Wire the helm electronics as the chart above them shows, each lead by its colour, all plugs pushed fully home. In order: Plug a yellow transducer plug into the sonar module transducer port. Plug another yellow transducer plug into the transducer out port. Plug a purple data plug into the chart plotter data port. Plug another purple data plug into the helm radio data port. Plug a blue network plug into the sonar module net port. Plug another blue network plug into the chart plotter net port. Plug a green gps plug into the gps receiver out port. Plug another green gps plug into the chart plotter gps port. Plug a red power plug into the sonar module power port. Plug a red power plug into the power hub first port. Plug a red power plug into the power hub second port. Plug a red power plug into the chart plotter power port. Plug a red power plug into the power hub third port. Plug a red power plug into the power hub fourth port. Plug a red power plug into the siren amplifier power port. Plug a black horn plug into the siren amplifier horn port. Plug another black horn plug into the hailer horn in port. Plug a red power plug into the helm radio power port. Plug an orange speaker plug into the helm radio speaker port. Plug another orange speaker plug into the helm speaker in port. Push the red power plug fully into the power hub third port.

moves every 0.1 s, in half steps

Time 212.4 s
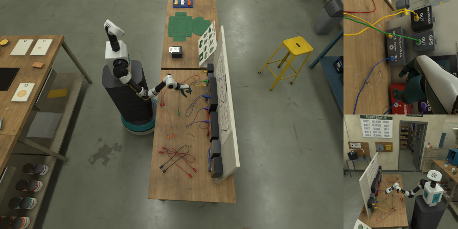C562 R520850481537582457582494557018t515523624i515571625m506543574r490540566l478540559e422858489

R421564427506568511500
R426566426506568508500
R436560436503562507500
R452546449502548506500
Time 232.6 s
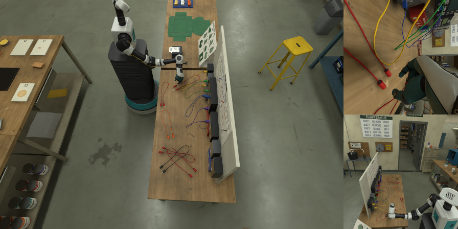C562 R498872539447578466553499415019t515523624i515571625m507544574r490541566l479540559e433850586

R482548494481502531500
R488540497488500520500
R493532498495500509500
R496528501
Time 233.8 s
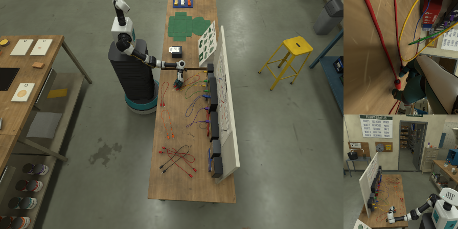C562 R495887537435564460552500415019t515523624i515571625m507544574r490541566l479540559e434849586

hold
Ri500496500
Rt500504500i500496500
Rt500504500i500496500
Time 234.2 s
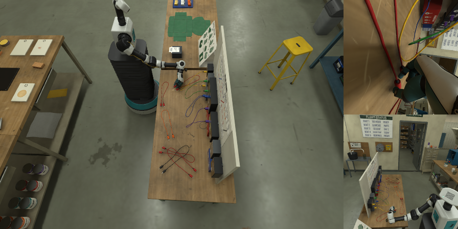C562 R495887537435564460552500415012t515528624i515567625m507544574r490541566l479540559e434849586

Rt500504500i500496500
Rt500504500i500496500
R498498501t500504500i500496500
Rt500504500i500496500
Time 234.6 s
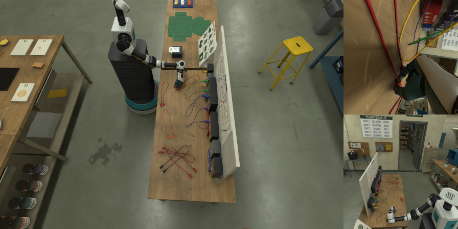C562 R495887537435564460552500415005t515533625i515562626m507544574r490541566l479540559e434849586

Rt501505498i501494498
Rt502519493i503482493m500500497r500500498l500500498
Rt504531486i506471486r500500497
Rt504534483i506468483m500500497l501500497
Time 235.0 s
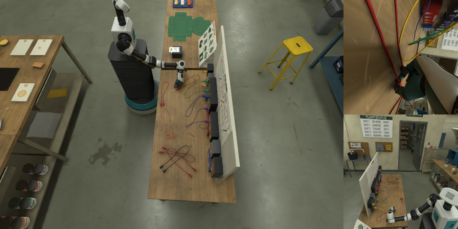C562 R495887537435564460552500415002t515534624i516560625m507544572r490541564l479540558e434849586

Rm500500497r500500497
Rm500500497r500500497l501501498
Rt505532484i506467483m500500497l500500498
Rm500500497r500500497l500500498
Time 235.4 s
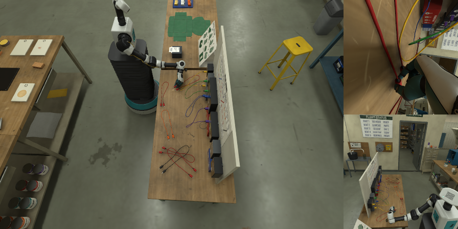C562 R495887537435564460552500415001t515536623i516560625m507544569r490541561l479540555e434849586

R500494503
R498480504m500500497r500501497l500501498
R500462503500498500500
R501440502502492499500m500500497r500501498l500501498
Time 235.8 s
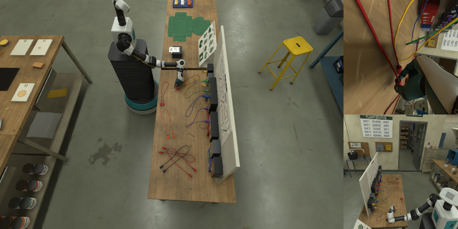C562 R495884537435564460553500415002t515536623i516560625m507544566r490541558l479541553e434849586

R507420502504484499500
R515396503510470497500
R520378502512458496500m500501498r499501499l500501499
R522366502512450493500
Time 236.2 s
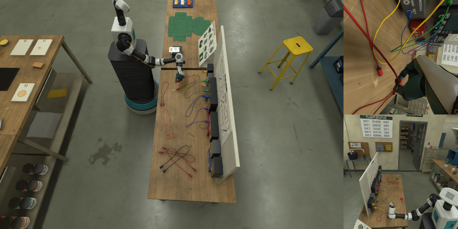C562 R498865537445568452568503427002t515536623i516560625m507545563r490542557l478541551e433850587

R519366505509446492500
R518364503508444491500
R515364503505442491500
R512364503502440490500
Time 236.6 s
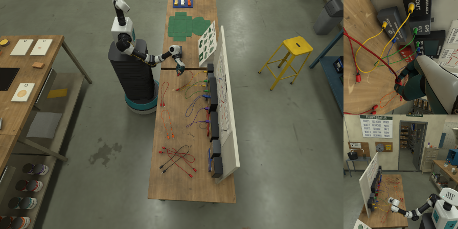C562 R504836537474575439593501462002t515536623i516560625m507545562r490542556l478542551e435848588

R508364504500440487500
R504364502496440485500
R501362502493440485500
R498366501490440488500
